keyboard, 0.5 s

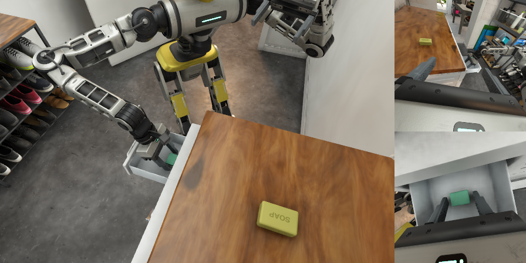R -88 653 339, 45 88 -15, -32 0 -95, 58. L 205 311 543, -59 33 -73, -78 0 63, 110. Camera 1422, 0 82 57, 100 0 0

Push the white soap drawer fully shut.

R> a7 r32 w2 e1 j1
